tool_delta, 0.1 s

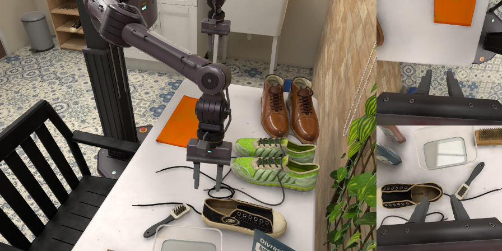R 34 648 549, -6 94 -33, -98 0 18, 45. L 99 587 1238, 0 100 0, -95 0 32, 30. Camera 775, -2 63 78, 100 2 0

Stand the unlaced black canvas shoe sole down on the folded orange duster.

R498500511500500501500 L500500501500500500500
